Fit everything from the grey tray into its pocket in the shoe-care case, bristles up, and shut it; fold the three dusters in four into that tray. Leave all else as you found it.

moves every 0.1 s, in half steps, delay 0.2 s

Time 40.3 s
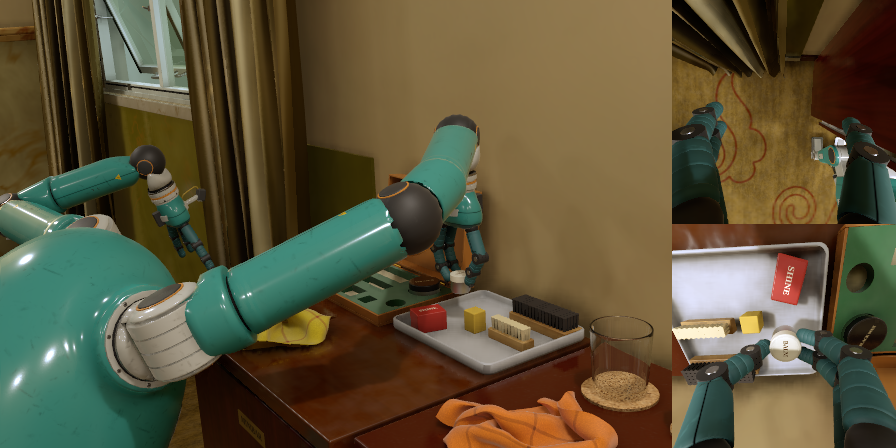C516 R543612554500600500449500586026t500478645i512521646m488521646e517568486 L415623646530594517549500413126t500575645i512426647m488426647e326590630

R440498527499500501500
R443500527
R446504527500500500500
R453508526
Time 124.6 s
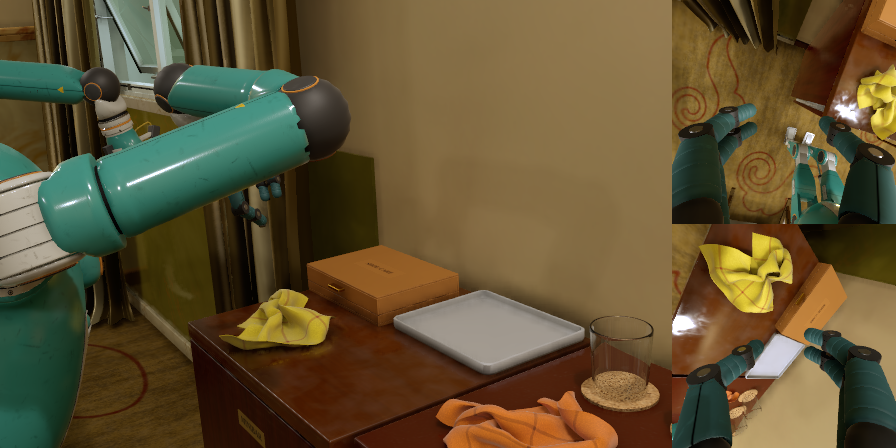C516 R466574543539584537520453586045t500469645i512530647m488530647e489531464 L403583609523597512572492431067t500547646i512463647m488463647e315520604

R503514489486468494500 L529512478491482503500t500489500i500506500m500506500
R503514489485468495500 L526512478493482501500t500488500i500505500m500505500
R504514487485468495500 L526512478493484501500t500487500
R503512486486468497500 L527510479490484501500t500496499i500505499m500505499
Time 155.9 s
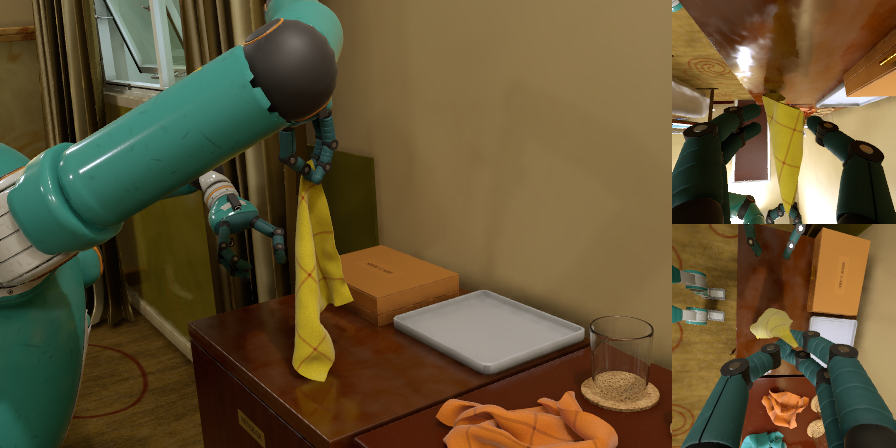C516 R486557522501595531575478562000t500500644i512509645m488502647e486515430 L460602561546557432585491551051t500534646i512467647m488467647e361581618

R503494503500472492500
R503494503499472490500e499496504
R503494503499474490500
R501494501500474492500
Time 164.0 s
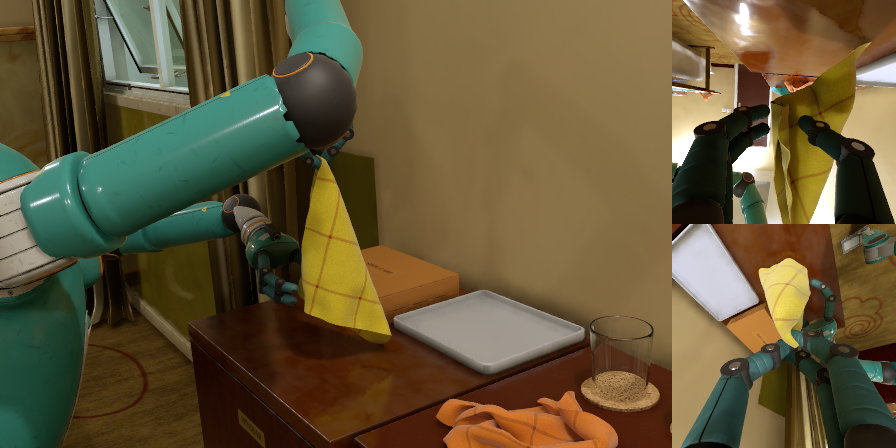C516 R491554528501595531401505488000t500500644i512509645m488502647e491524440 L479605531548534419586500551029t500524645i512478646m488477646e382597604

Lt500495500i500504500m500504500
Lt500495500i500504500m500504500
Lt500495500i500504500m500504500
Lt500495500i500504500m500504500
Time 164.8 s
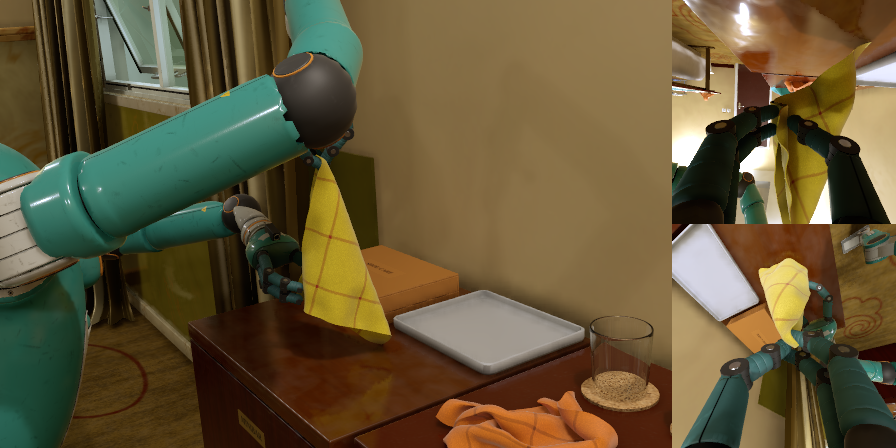C516 R491554528501595531401505488000t500500644i512509645m488502647e490524440 L479604531548534419586500551008t500511645i512487646m488486646e382597604

Lt500495500i500504500m500504500
Lt500495500i500505500m500504500
Lt500495500i500505500m500504500
Li500505500m500505500
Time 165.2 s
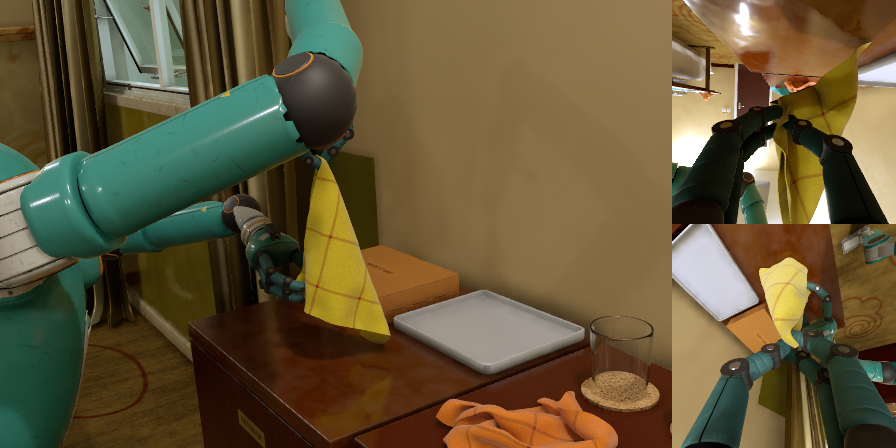C516 R491554528501595531401505488000t500500644i512509645m488502647e490524440 L479604531548534419586500551000t500506646i512491647m488490646e382597604

Li500506499m500506499
Lt500498499i500507499m500507499
Li500507499m500507499
Lm500508499
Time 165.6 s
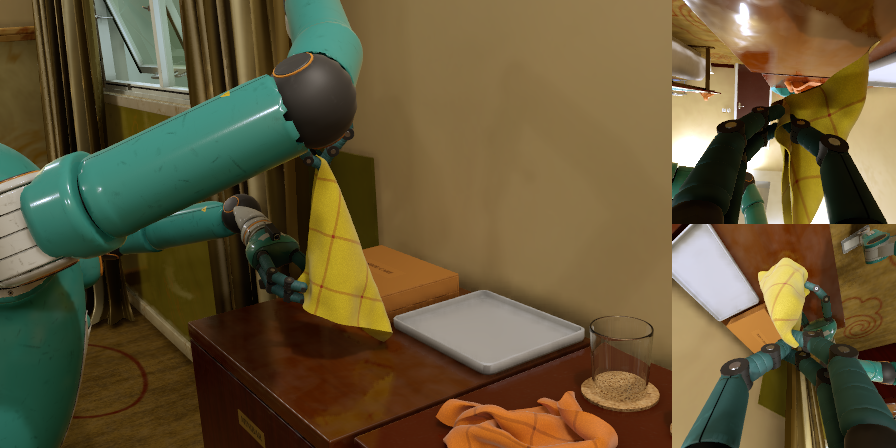C516 R491554528501595531401505488000t500500644i512509645m488502647e490524440 L479604531548534419586500551000t500506647i512493648m488492648e382597604

Lt500484492i500511494m500511494
Lt500472484i500520489m500519489
Lt500464476i500526484m500526484
Lm500526485
Lt500468478
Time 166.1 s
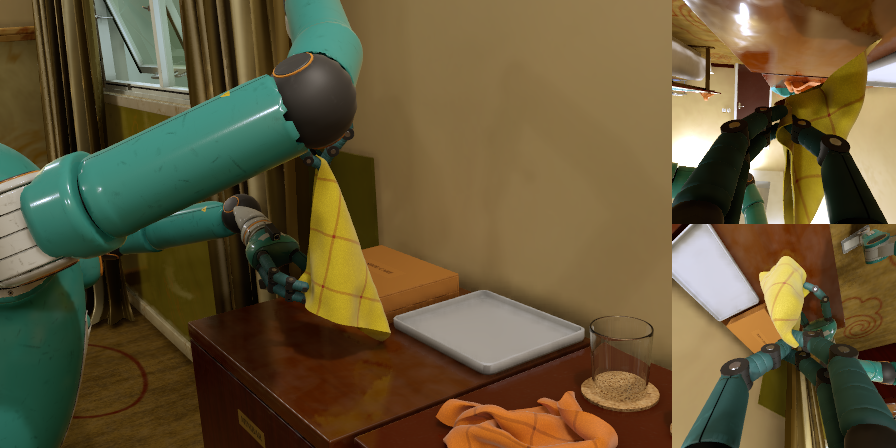C516 R491554528501595531401505488000t500500644i512509645m488502647e491524440 L479604531548534419586500551000t500505647i512496647m488494647e382597604

hold
hold
hold
hold
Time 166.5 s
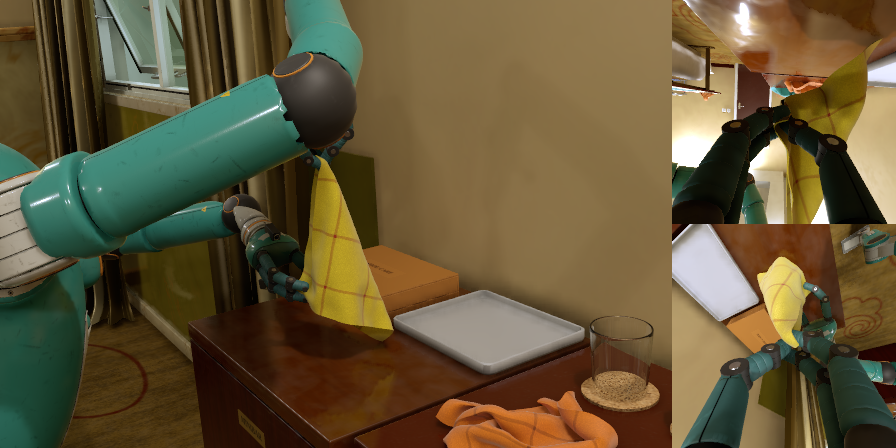C516 R491554528501595531401505488000t500500644i512509645m488502647e491524440 L479604531548534419586500551000t500502646i512498647m488495647e382597604

hold
hold
hold
hold
hold
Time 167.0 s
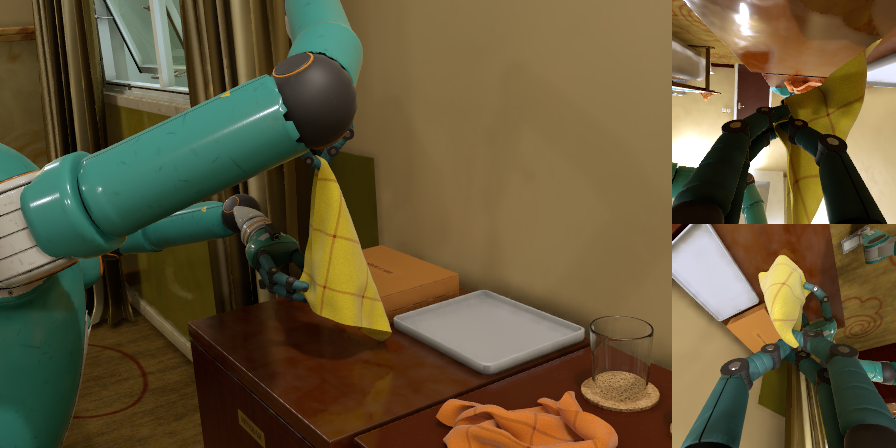C516 R491554528501595531401505488000t500500644i512509645m488502647e490524440 L479604531548534419586500551000t500502646i512498647m488495647e382597604

hold
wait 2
R499502499500498500500 L497498503503500500500
R497504497500496497500 L493494510504500501500
R497506494500494497500 L487488518507500504500
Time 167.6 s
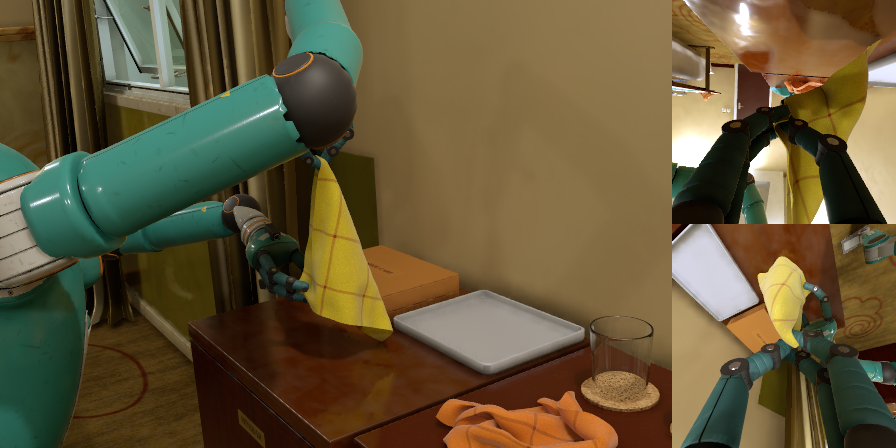C516 R491554528501595531401505488000t500500644i512509645m488502647e490524440 L479604531548534419586500551000t500502646i512498647m488495647e382597604

R494508491500492497500 L481484527511500506500
R493510490500490497500 L477482531515500507500
R495510489500490497500 L475482532515500510500
R495510489499488496500 L477482534515502510500
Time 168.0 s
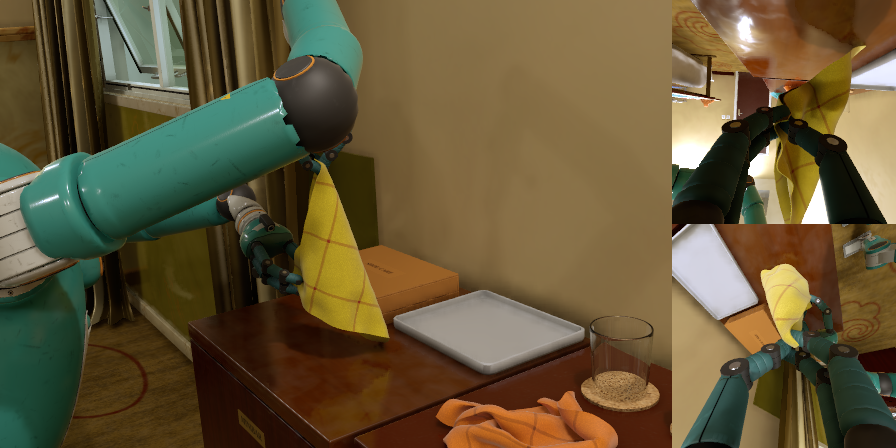C516 R491555527501595531401506484000t500500644i512509645m488502647e491524439 L476603534547540421586500551000t500502646i512498647m488495647e380593608

R493512487499488496500e500500486 L478480532517502509500
R492512489500490497500e500500486 L477478531517500509500
R493510490500490497500e502502487 L475476529517500509500
R492512491497490500500e503506492 L477476525518500513500
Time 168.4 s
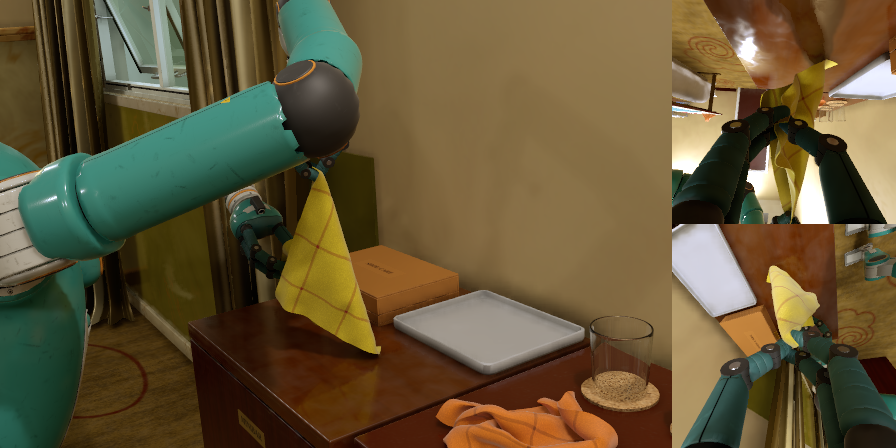C516 R489557525501595531403509476000t500500644i512509645m488502647e491525436 L471599541543552427586500551000t500502646i512498646m488495647e378584613

R492506491499490501500e502504493 L481468524520500512500
R492506491499490501500e502504493 L481468521522500512500
R492508491499490501500e503504497 L481470521521500513500
R490506493497490500500e503502497 L481468521521500513500
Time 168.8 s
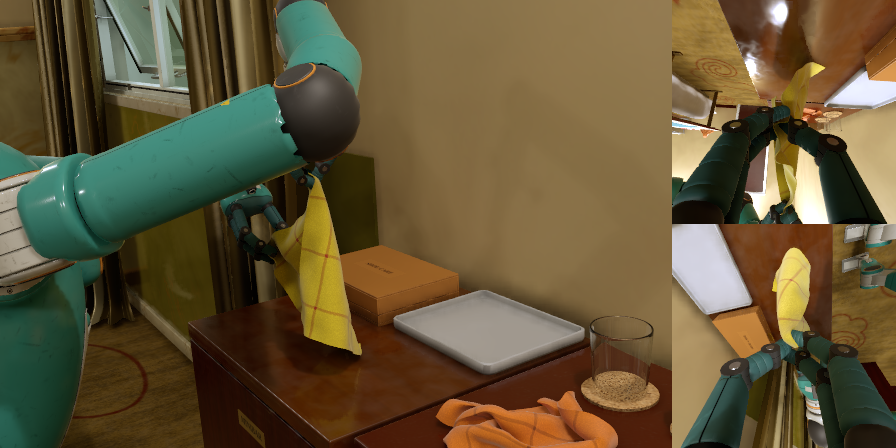C516 R487559522499595530406509468000t500500644i512509645m488502647e491526434 L465593548539566436586499551000t500502645i512499646m488494647e377573616

R490508493496490501500e503502497 L480468522521502513500
R490506493497490503500 L481466521522502512500
R492508491497492503500 L481466518522500515500
R492506491499492501500 L483466514522500515500
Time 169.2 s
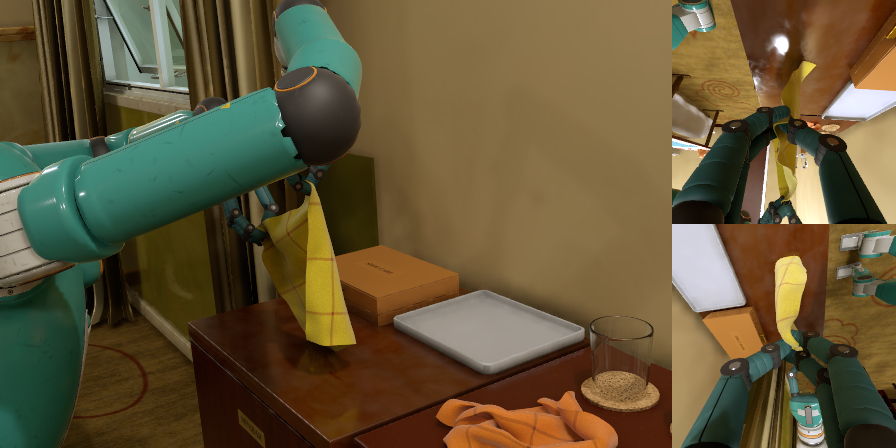C516 R485561521496596528408508461000t500500644i512509645m488502647e491527433 L461586553531579447586500551000t500502645i512499646m488494647e379563618

R489506491497492503500 L484462512521500513500
R487506493497492503500 L487460510521500513500
R487508493497494503500 L487456507522500512500t500471479
R489506491499494504500 L489456505522500512500
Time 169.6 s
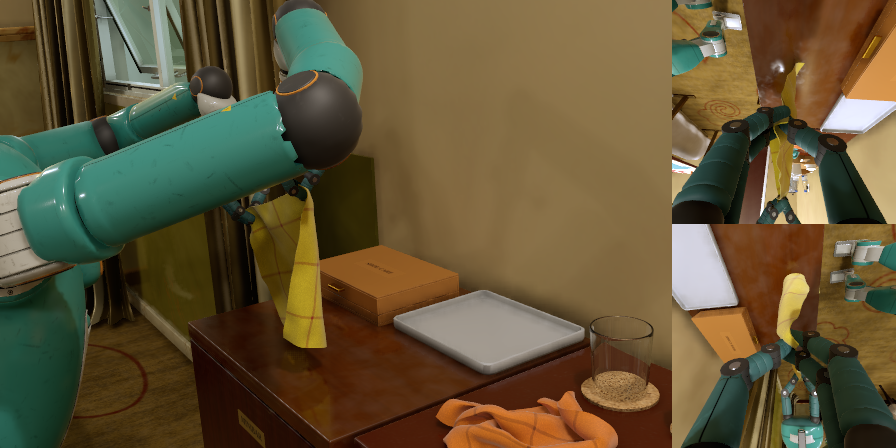C516 R483562519493596526411505455000t500500644i512509645m488502647e491527432 L457579556523589461586500551000t500501645i512499646m488494648e383553617

R489506491499494504500 L490456504521500513500
R487506493499494504500 L490458504521500513500
R489506494497494503500 L490462504520500512500
R493504496497496503500 L493472501514500509500
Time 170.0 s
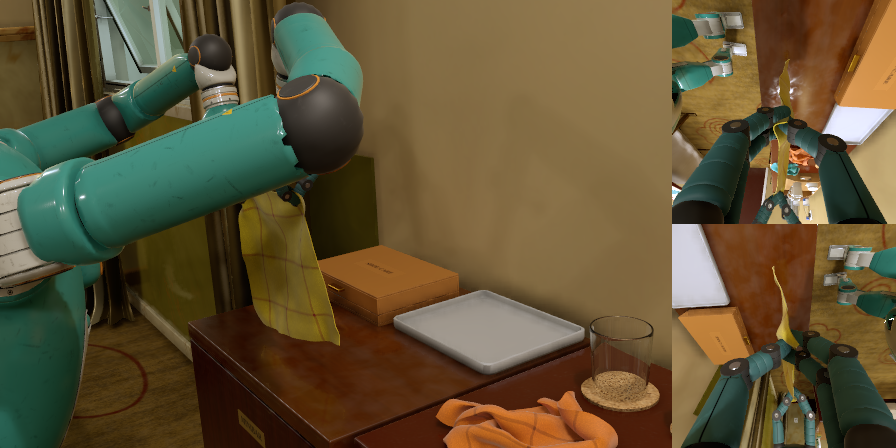C516 R481564517490596524413503452000t500500644i512509645m488502647e492528432 L455571558516595474586500551000t500501645i512499646m488494648e390544614

R494502497 L496482501508500506500
hold
hold
hold
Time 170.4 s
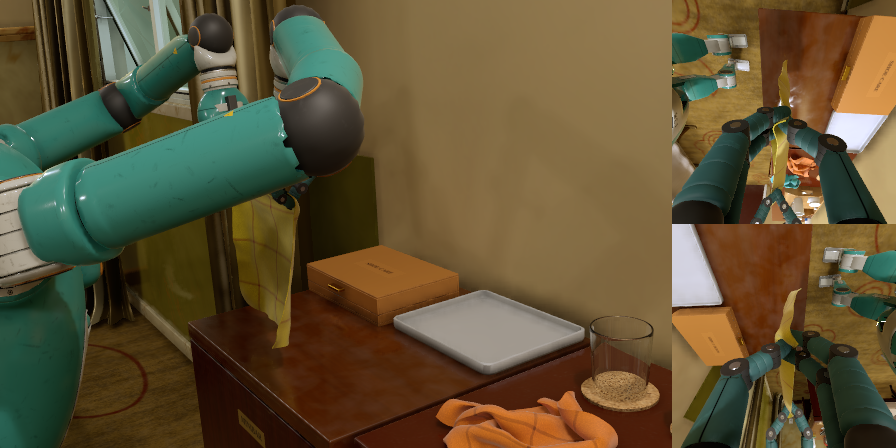C516 R479565516487597523414500449000t500500644i512509645m488502647e492529432 L453564558509598485586500551000t500501645i512499646m488494648e394537610

hold
hold
hold
hold
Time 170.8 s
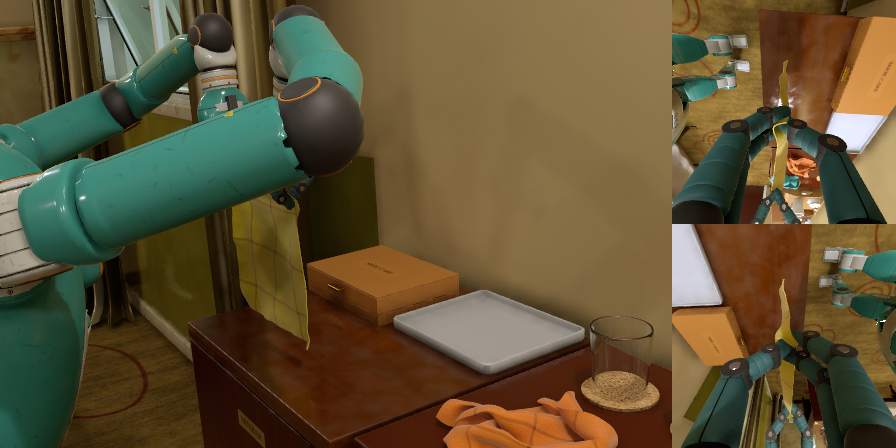C516 R479565516487597523414500449000t500500644i512509645m488502647e492529432 L453564558509598485586500551000t500501645i512499646m488494648e394537610

hold
hold
hold
hold
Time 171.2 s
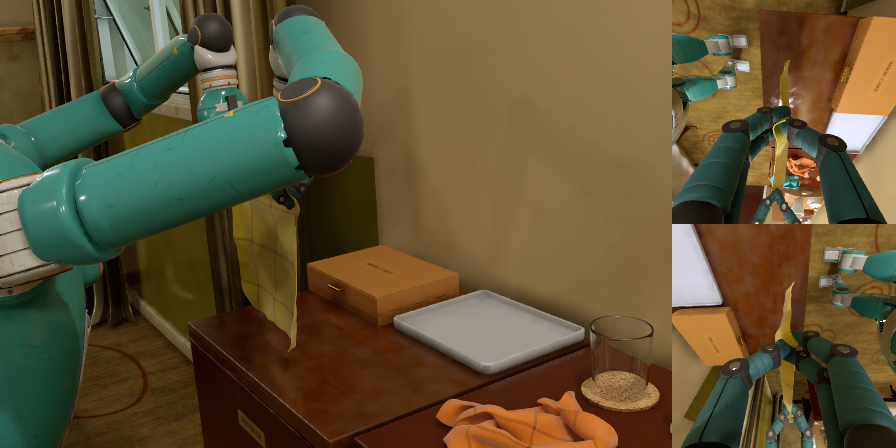C516 R479565516487597523414500449000t500500644i512509645m488502647e492529432 L453564558509598485586500551000t500501645i512499646m488494648e394537610

hold
hold
hold
hold
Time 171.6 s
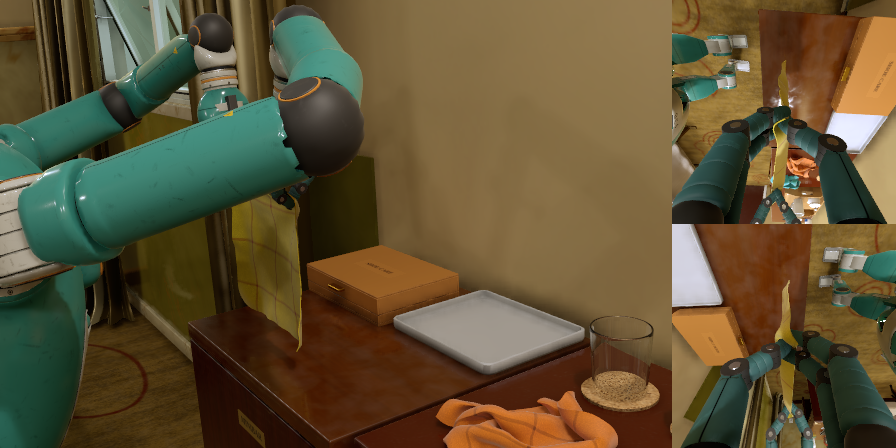C516 R479565516487597523414500449000t500500644i512509645m488502647e492529432 L453564558509598485586500551000t500501645i512499646m488494648e394537610

hold
hold
hold
hold
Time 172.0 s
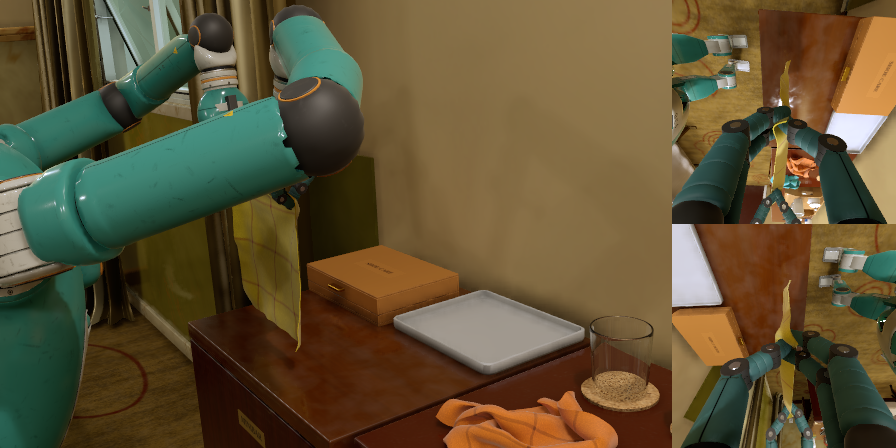C516 R479565516487597523414500449000t500500644i512509645m488502647e492529432 L453564558509598485586500551000t500501645i512499646m488494648e394537610

hold
hold
hold
hold
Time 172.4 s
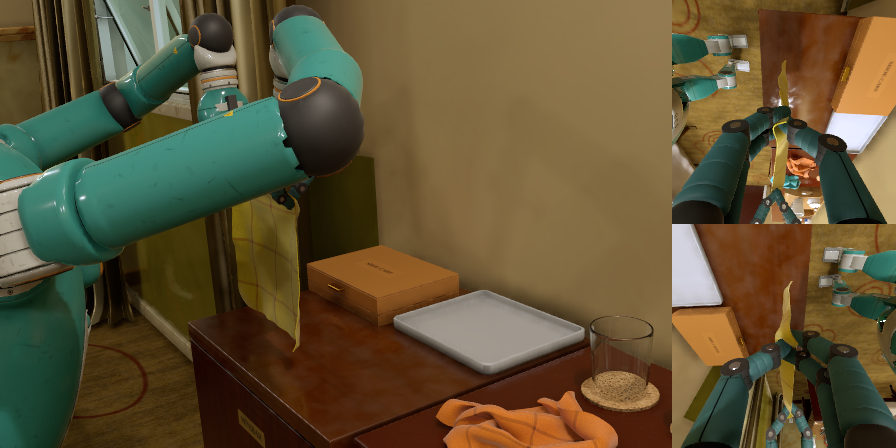C516 R479565516487597523414500449000t500500644i512509645m488502647e492529432 L453564558509598485586500551000t500501645i512499646m488494648e394537610

hold
hold
hold
hold
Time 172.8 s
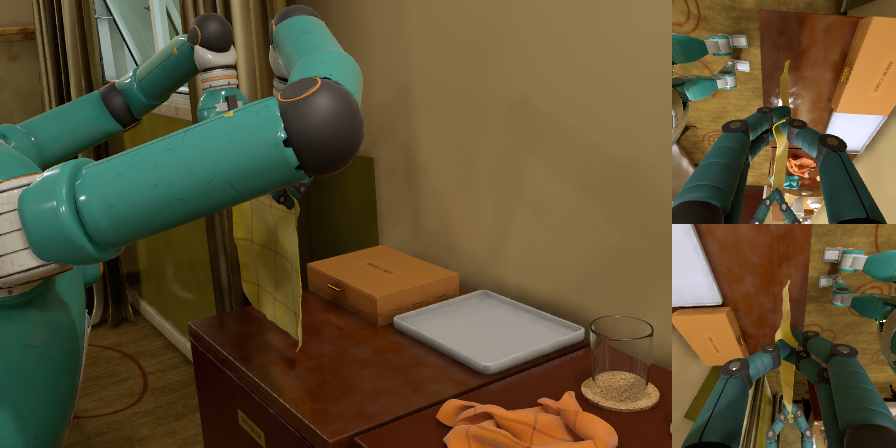C516 R479565516487597523414500449000t500500644i512509645m488502647e492529432 L453564558509598485586500551000t500501645i512499646m488494648e394537610

hold
hold
hold
hold
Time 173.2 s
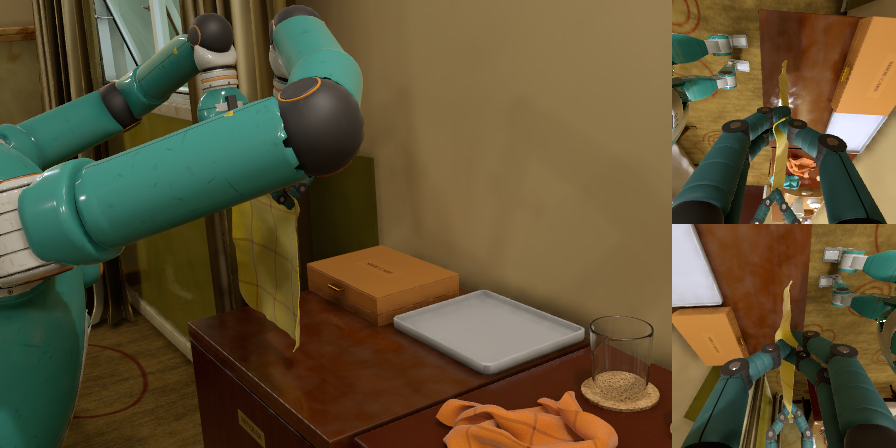C516 R479565516487597523414500449000t500500644i512509645m488502647e492529432 L453564558509598485586500551000t500501645i512499646m488494648e394537610

hold
hold
hold
hold
hold
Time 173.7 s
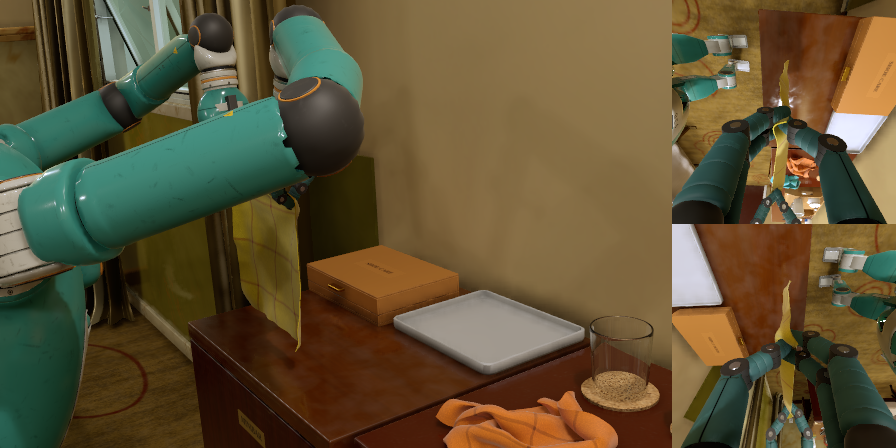C516 R479565516487597523414500449000t500500644i512509645m488502647e492529432 L453564558509598485586500551000t500501645i512499646m488494648e394537610

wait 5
R494504497 L494502497
R487508493 L487506493
R479512487 L478512488501500501500
R471516481 L471518484
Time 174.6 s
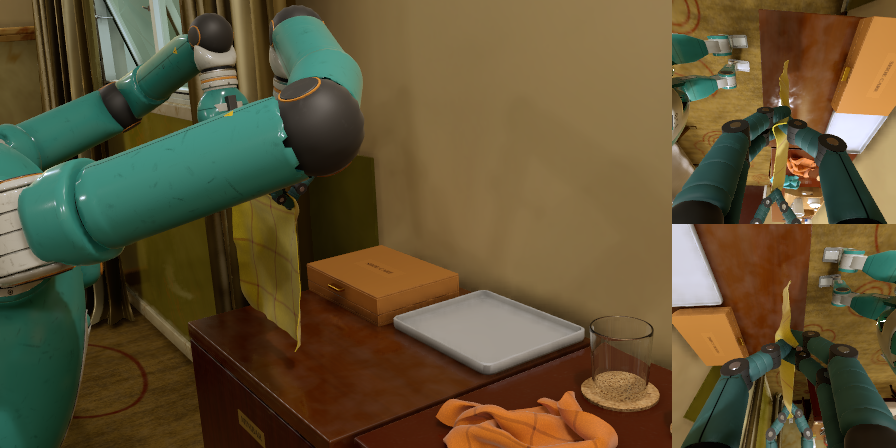C516 R479565516487597523414500449000t500500644i512509645m488502647e492529431 L453564558509598485586500551000t500501645i512499646m488494648e394537610

R468522478499500501500t500513493i500493497m500486493 L466522482
R471524481t500516491i500490496m500484492e498500480 L469524482
R480526488t500518489i500488495m500482490 L479526490
R493528496t500521486i500486493m500480488 L493526498
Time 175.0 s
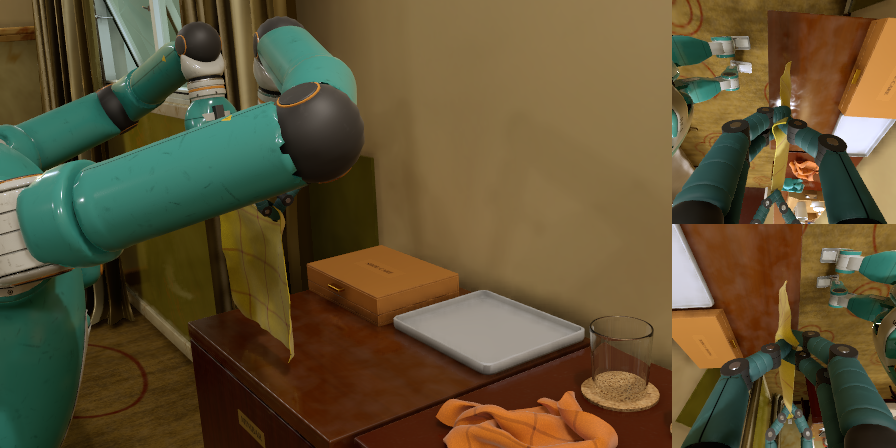C516 R473568513487597523414501449000t500500644i512509645m488502647e492530428 L448568555509599485586500551000t500501645i512499646m488494648e392538612

R508526503t500523484i500484492m500478487 L508526506
R521528510t500525482i500481491m500476486 L518528510
R527526516t500525482i500482491 L525526515
R528526517 L528526517
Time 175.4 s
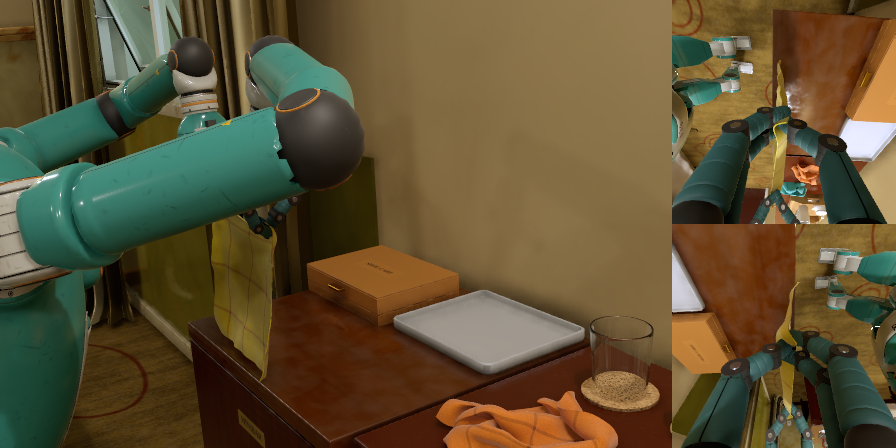C516 R471574511487597522414500449000t500501644i512508644m488501646e492532426 L445574554509599485586500551000t500501645i512499646m488494648e391541613

R531526518t500522485i500484492m500482489 L529526519501502499500
R531528518501500499500t500518489i500487495m500486492 L529526519
R531530518501500496500t500520486i500485493m500483490 L531530518503500497500e504512499
R531532518501500496500t500523483i500483491m500481488 L531534518e504510499
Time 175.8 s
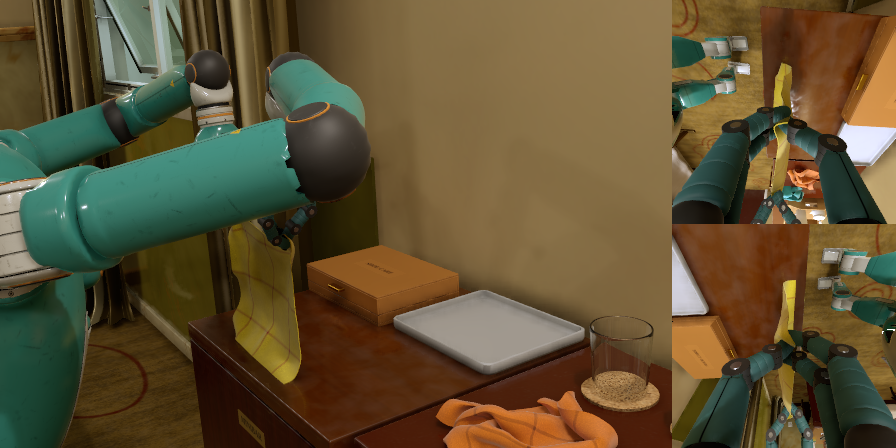C516 R476580515486597522414499449000t500502643i512508644m488498645e493535429 L451579557509599485586500551000t500501645i512499646m488494648e392545613

R531532518503500494500t500524482i500482490m500480487 L531534520503500494500
R534536518503500494500t500522485i500483492m500482489 L531534520503500494500
R532534519503500494500t500518489i500487495m500485492 L531532518503500494500
R531536518503500494500t500520486i500485493m500483490 L529536519503500494500
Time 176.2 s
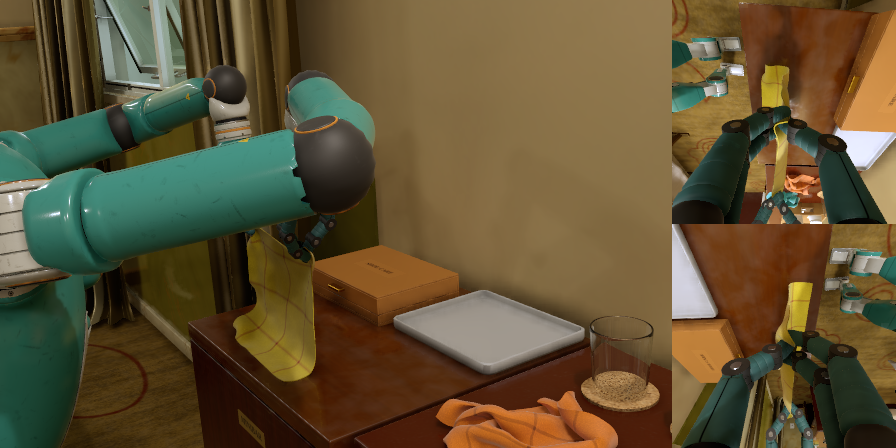C516 R483587519489597523414502449000t500502643i512508644m488498645e494539431 L457587561511599487586497551000t500501645i512499646m488494648e393548612

R529536516503500494500t500523483i500483491m500481488e501510507 L529536519504500493500
R531534518504500493500t500524482i500482490m500480487 L529534519504500493500
R531534518504500493500i500482491 L529534519504500493500
R531538518504500493500 L529538519504500493500
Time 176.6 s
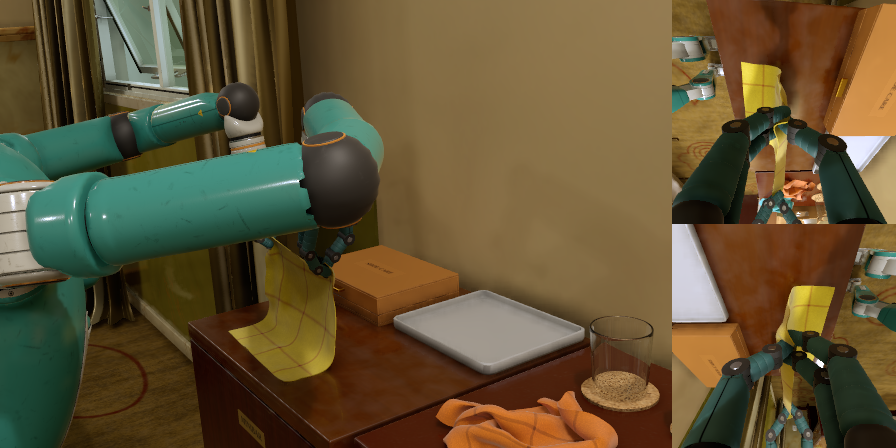C516 R490594523492596525414507449000t500502643i512508644m488498645e495543434 L464594565515598489586493550000t500501645i512499646m488494648e394551612

R532534519504500493500t500524483 L531536518504500493500
R531534518503500494500 L531534518503500494500
R529532516503502494500 L529530519503500494500
R528528515503502494500 L528526517503500494500
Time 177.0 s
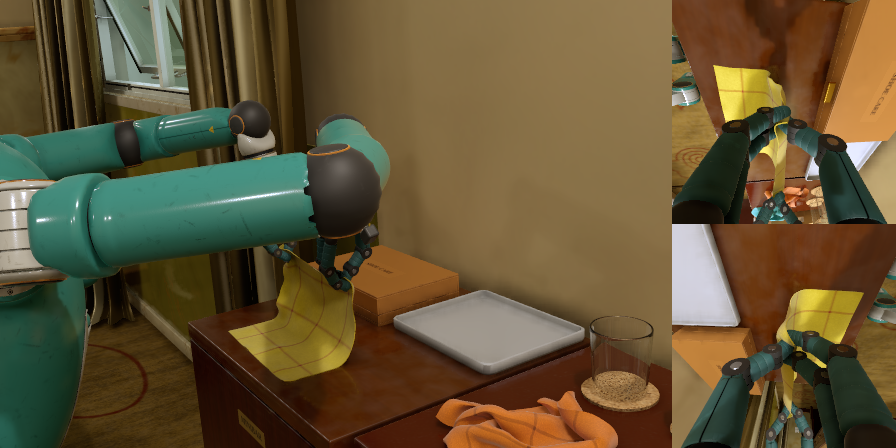C516 R497602527497596528415512449000t500502643i512508644m488497645e495546436 L471602569519598492586487550000t500501645i512499646m488494648e395555611

R522520512504500496500 L521520513503500494500
R514512509 L514512509
L506506503
Rt500522485i500484492m500482489
